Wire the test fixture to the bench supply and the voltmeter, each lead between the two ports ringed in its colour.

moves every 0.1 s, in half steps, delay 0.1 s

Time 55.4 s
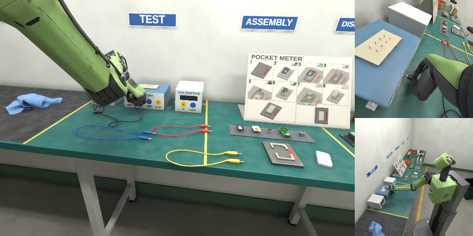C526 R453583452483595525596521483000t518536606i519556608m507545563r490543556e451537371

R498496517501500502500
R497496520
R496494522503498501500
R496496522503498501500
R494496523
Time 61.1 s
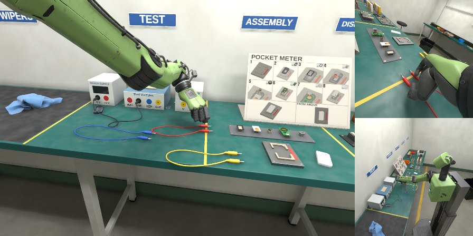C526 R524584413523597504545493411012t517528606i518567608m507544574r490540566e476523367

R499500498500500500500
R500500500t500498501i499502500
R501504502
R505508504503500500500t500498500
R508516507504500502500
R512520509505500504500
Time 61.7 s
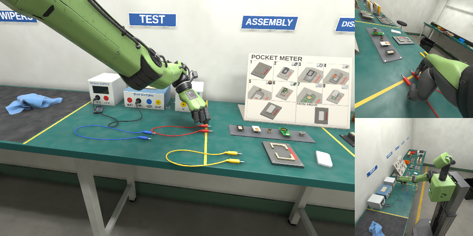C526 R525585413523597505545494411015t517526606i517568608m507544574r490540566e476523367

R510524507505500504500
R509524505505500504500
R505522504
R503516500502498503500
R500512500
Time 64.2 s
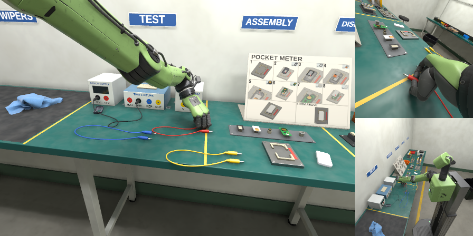C526 R527590415519598508545499411000t517536605i519556608m507544570r490540561e475521371

R489472509497498500500m500500497r500500497
R473466521498496501500
R456466531501492504500m500500497r500501497
R435470543502486509500
R421474548503482510500t504522485m500500497
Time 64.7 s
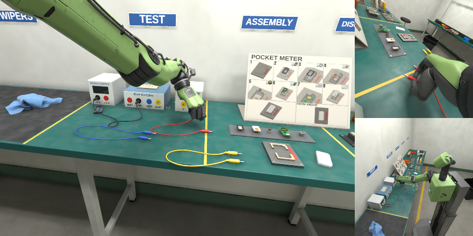C526 R520584420517598509549499413000t517536606i519556608m507544566r490541558e474522370

R411478551506480511500m500501498r500501499
R405484550507478512500
R403486547508478514500
R403488544508478514500i505478482m500500499r500501499
R402490543511476514500
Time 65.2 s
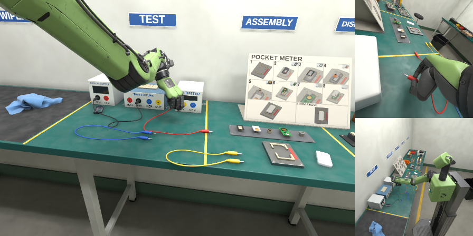C526 R496579433504599516564510424000t518536606i519556608m507545563r490542556e467526371

R401492541511476514500
R398494538511474514500
R397496537512474516500
R395498531512474516500
R394500526512474516500
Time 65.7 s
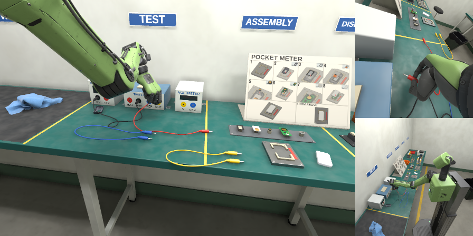C526 R470577442487596525577526441000t518536606i519556608m507545562r490543555e457532372

R393502522512474516500
R392504517512474516500
R391506513513474517500
R391508509513476517500
R390510504513476517500
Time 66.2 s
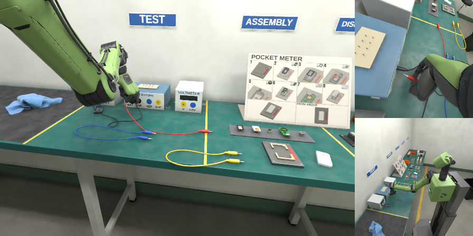C526 R442577447467590530583542464000t518536606i519556608m507545562r490543555e444537370

R392510500513476517500
R396512497511476517500
R406516496509478515500
R424516500507482512500
R445516504507488510500
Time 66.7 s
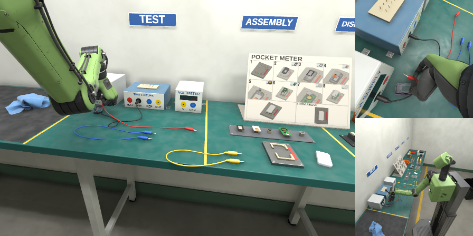C526 R415581447448580530581557487000t518536606i519556608m507545562r490543555e430543364

R468512507504494505500
R485510509
R493504508501498502500t503521486
hold
R500500500500500500500
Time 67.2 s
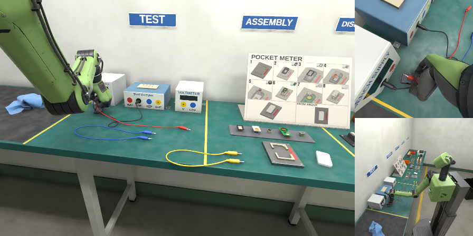C526 R410583448445578530580560491000t517536606i519556608m507545562r490543555e427542364

hold
hold
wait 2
R501500504
R503500510499498498500
R505500516
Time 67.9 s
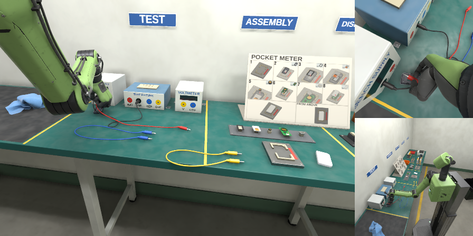C526 R410583449445578529580559491000t517536606i519556608m507545562r490543555e427542365

R506500524499496498500
R505500526
R506498528499498498500
R506500524499498498500
R505500519
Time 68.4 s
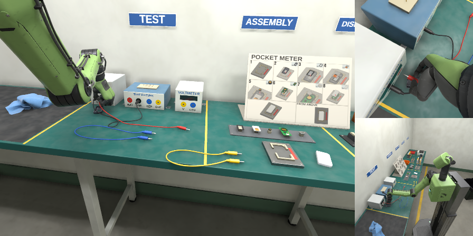C526 R412583455446579527581558492000t517536606i519556608m507545562r490543555e427539370

R504500515
R503500510
R502500509
hold
R501498504
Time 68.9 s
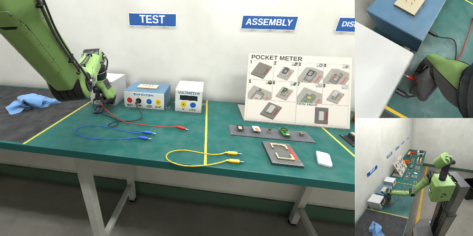C526 R412583458446580527581558492000t517536606i519556608m507545562r490543555e427536373

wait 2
R501498504t504521487i505478481
R500498507
R501498512
R499496516
R500496520
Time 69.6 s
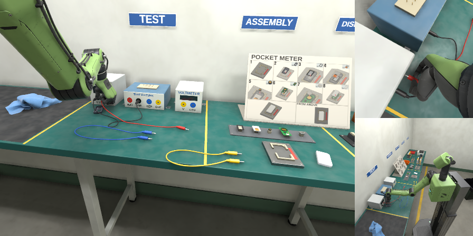C526 R412583458446580527581558492000t517536606i519556608m507545562r490543555e427536374

R499496521
R499492521
R498492524503500500500
R498494524
R498492524t505522485i506478483
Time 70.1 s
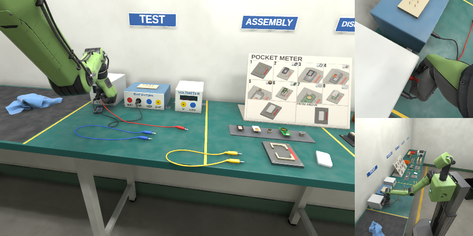C526 R413583461446580526581558491000t516536606i519556608m507545562r490543555e427533377

hold
hold
R500502503500500500500
hold
hold
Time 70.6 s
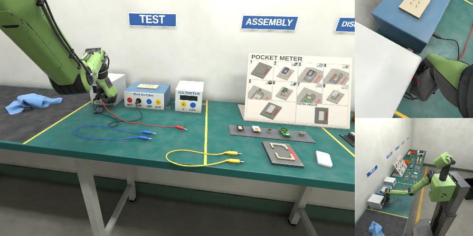C526 R413583461446580527581558491000t516536606i519556608m507545562r490543555e427533377

hold
R500500500500500500500
hold
R500502503
hold
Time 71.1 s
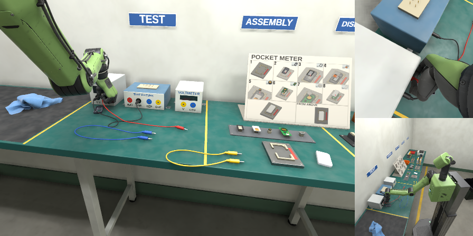C526 R413583461446580527581558491000t517536606i519556608m507545562r490543555e427534376

hold
R497496510t502512493i503488492
R497492515500498500500t500501500i500499500
Rt500498500i500501500
R497496510t501497500i500502500
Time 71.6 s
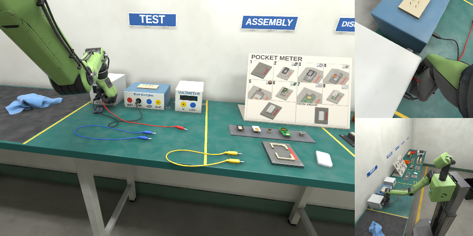C526 R413582462446580526581558491000t516536606i518557609m507545562r490543555e427532378

R497502500t501495500i500502499
R498502494t500492501i499508499m500499503r500499503
R501496489t500494501i499510499m500499507r500498506
R506492488499500498500i499507499m500498507r500497507
R509484483i500502500m500499507r500499506
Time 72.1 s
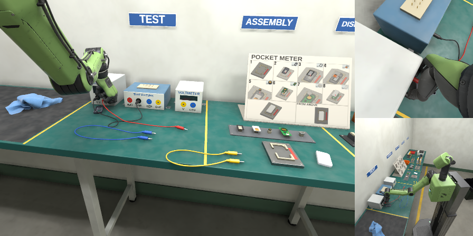C526 R413582461446580527581557492012t517528606i517567608m507544567r490541560e427534376

R510474477499502498500i500499500m499500505r500500504
R508466471r500500503
R504466469m500501502
R502474473
R500480480500498500500
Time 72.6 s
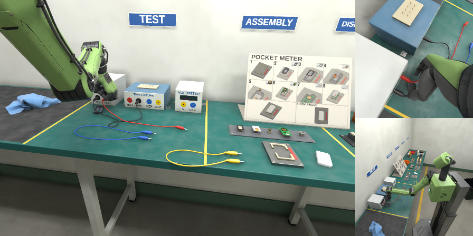C526 R415575455448581527582556491013t517527607i517567608m506543573r490540566e429537372

R500490490
R499496496500500500500
hold
hold
B500500499
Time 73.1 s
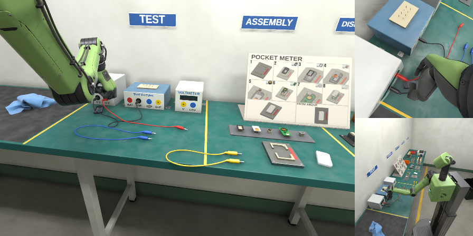C526 R415573453448581527582556491013t517527607i517567608m507544574r490540566e429538371

B500500489
B500500474
R503500500 B500500461
B500500463
B500500478
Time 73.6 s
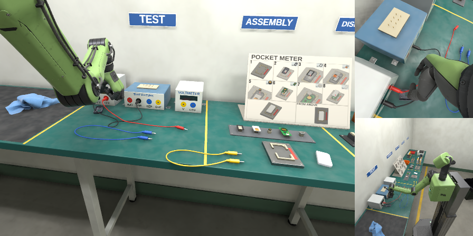C526 R427573451450581531581556485013t517527607i517567608m507544574r490540566e434538368

hold
R496500501
hold
R500500500
hold
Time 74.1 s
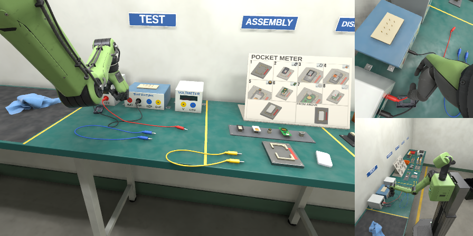C526 R430573450451581532581556483013t517527607i517567608m507544574r490540566e437538367

hold
R510500499499506499500t500498500i500502500
R527498497497512497500
R550496492493522496500i500501500
R568496488490532493500
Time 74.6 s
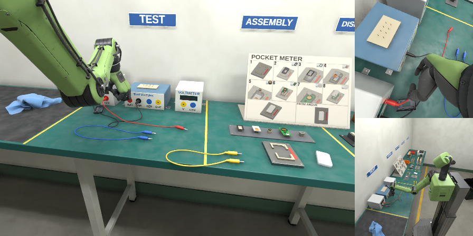C526 R435573449455582534580554475016t517525607i517569608m507544574r490540566e439537367

R587496484488542490500
R600498480486548488500
R604502476488550487500
R604508473489550486500
R603512469491550484500
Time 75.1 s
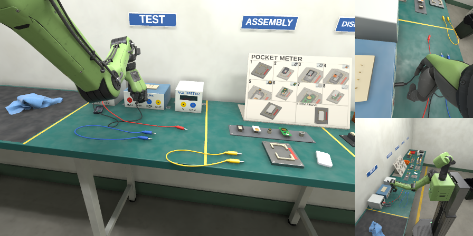C526 R458573445476589539569544443016t517525607i517568608m506544574r490540566e448535369

R602516465491550484500
R597520458491550484500
R592524452488548484500
R585530442485546484500
R575532437485544484500
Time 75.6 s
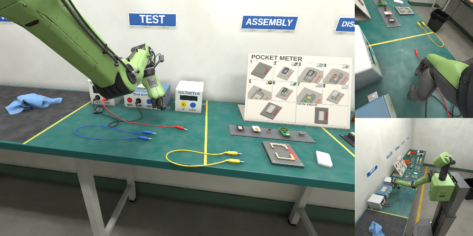C526 R486579433507594532539527412016t517525607i517568608m506544574r490540566e460530368

R563530435483540485500
R548526441485534487500
R531518454489524491500
R519512468492516494500
R510506485
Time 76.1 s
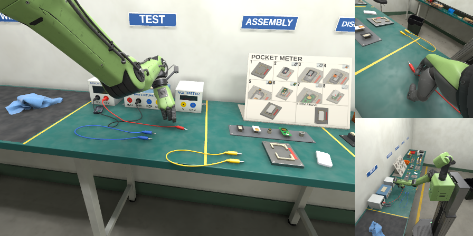C526 R497585421523596518517515403016t517525607i517568608m506544574r490540566e464530367

hold
R499500499500500500500
R499498499
hold
R500500500
R503502497497500500500
R507504493496502501500
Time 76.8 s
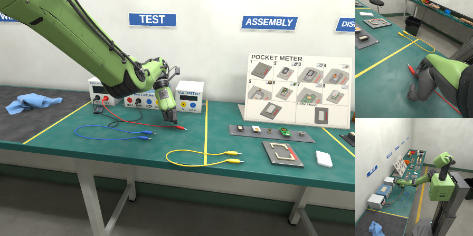C526 R498586419524596516515513402016t517525607i517568608m506544574r490540566e465530367

R512506486493504501500
R516508479490504501500
R518510475489504502500
R519512474489504502500
R513514476490504501500
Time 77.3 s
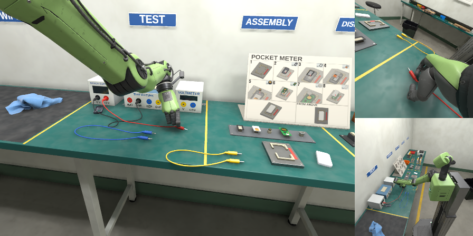C526 R502588413523597507512504401016t517525607i517568608m506544574r490540566e467528368

R509514480493504501500
R503514486496502501500
R500512492
R499510493499500501500
R499506496
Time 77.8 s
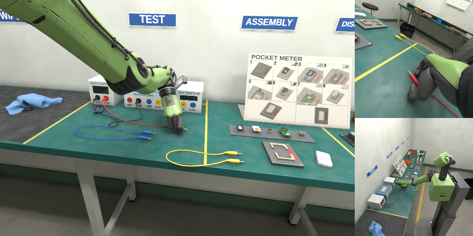C526 R503591410522597503510501401016t517525607i517568608m506544574r490540566e467528368

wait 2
R500498500t500505500i500495500
R500496500
Ri501495500
Ri501495500
Rt501501500i501495500
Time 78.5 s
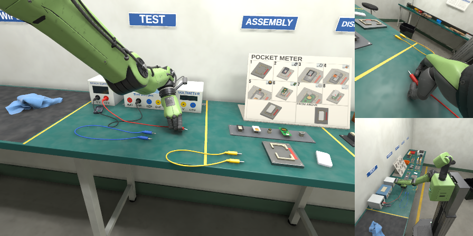C526 R503591410522598502510500401009t517530607i518564608m507544574r490540566e467528368

Rt500502500i500495500
Rt500503500i500495500
Rt500502500i500499500
Rt501508496i502492495m500500499r500500499
Rt502517490i503484489m500500497r500500497
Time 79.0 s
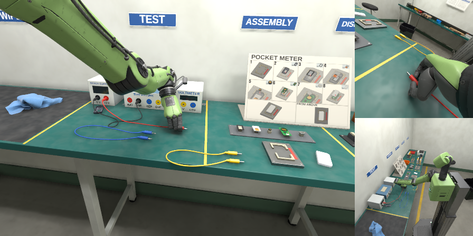C526 R503591410522598502510500401004t517532607i518558609m507544574r490540566e467528368

Rt503522485i505479484
Rt503520487i503481486m500500497r500500497
Rt504522487i504479485m500500497r500500497
Rt503520489m500500497
Rt503520488m500500497r500500497
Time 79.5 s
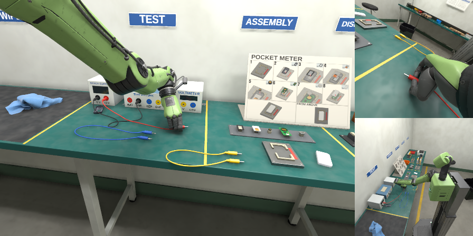C526 R503591410522598502510500401000t518537604i519556607m507544570r490540562e467528368

Ri505478483m500500497
Rm500500497r500501497
hold
Rm500500497
Rm500501498r500501499
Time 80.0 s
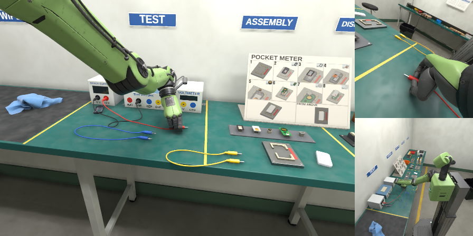C526 R503591410522598502510500401000t517536605i519556608m507544565r490541557e467528368

hold
hold
Rr500501499
hold
R500496503
R500492506501500499500
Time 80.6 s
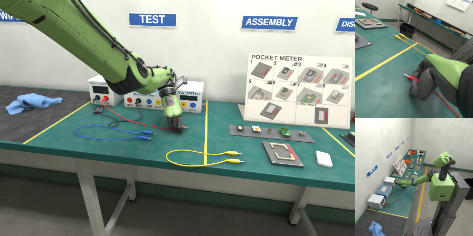C526 R503591410522598502510500401000t517536605i519556608m507545563r490543556e467528368

R500484514504496499500
R495480521510492499500
R482478536513488502500
R466478546515482505500
R447480555518478508500
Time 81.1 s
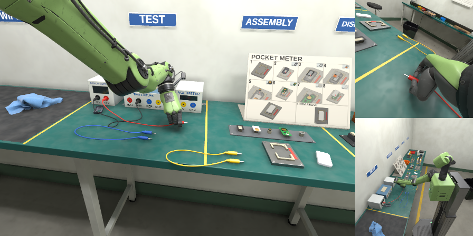C526 R501587416521597511516507402000t518536605i519556608m507545563r490543556e466528368

R435484553520474509500
R436484546520468509500
R449482534520462506500
R467480515517454503500
R479480495513448499500
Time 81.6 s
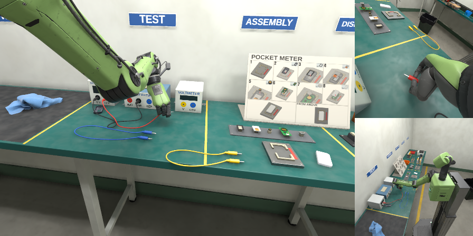C526 R488583427511595529538523411000t518536605i519556608m507545563r490543556e462533364

R491484479509446495500
R498488469504448493500
R514494459499454490500
R530498453493462487500
R545500452491472484500
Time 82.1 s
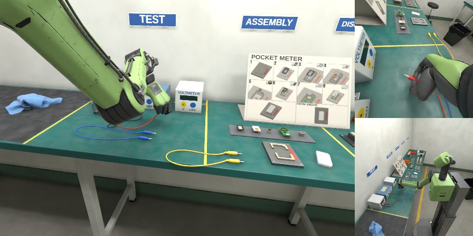C526 R486579422499593537574525438000t518536605i519556608m507545563r490543556e468539348

R551500458489482486500
R543500467492490488500
R529498478495496491500
R514498489496498496500i505478482m500500499
hold
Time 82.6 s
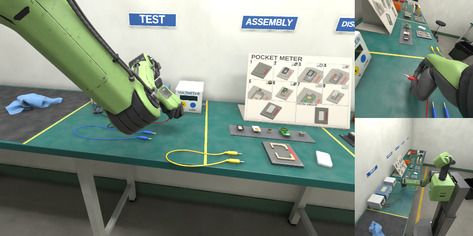C526 R496579412504595530585512449000t518536605i519556608m507545563r490543556e476538337

R501500499
hold
hold
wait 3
B500500503
B500500513
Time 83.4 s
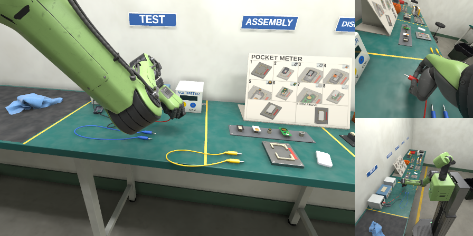C526 R497579412505595529585511449000t518536605i519556608m507545562r490543556e477538337

B500500527
R497500503 B500500543
B500500555
Rt503520488i505478481 B500500565
B500500572
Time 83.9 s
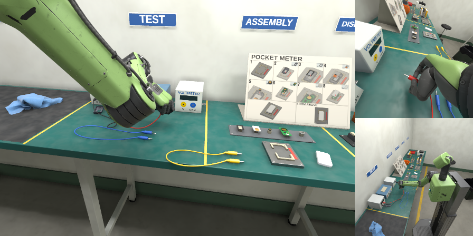C526 R484579423501595530590512459000t518536605i519556608m507545562r490543556e472538346

R498498501 B500500577
B500500580
B500500578
B500500574
B500500566
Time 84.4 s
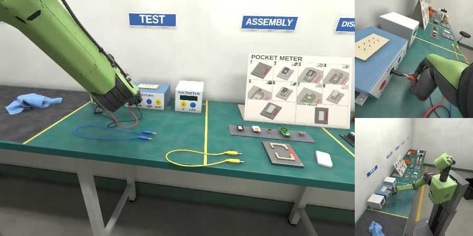C526 R446579443493595529598512484000t519536606i519556608m507545562r490543556e455538367

B500500557
B500500545
R501500498 B500500531
B500500516
R504500499
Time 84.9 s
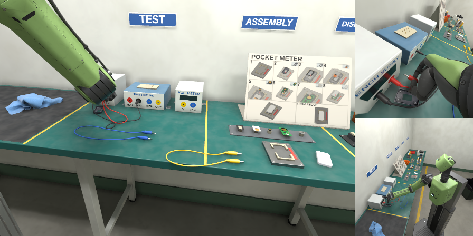C526 R418579451488596527599511503000t519536606i519556608m507545562r490543556e441538377

R502500500
hold
hold
hold
hold
